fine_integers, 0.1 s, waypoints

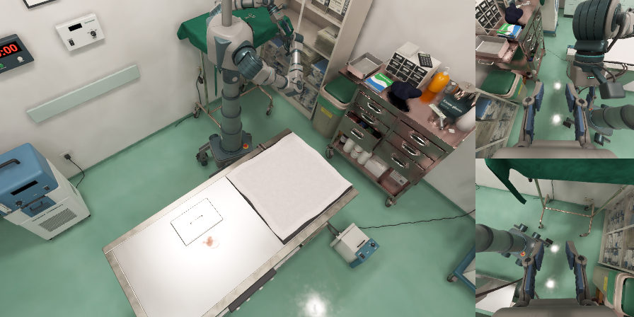R 364 140 253, -30 50 -81, 85 52 1, 40. L 442 182 386, 34 -73 -59, -91 -41 -1, 40. Base. Camera -448 -1260 1453, 20 51 -84, 94 -35 2
36449,13990,25304,-12562,-22477,-4080,4000,44152,18157,38636,20504,-13287,10453,4000,0,0,0

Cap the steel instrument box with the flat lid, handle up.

36666,13986,25213,-12551,-22488,-3950,4062,44395,18156,38534,20540,-13268,10421,4000,-5962,824,-422
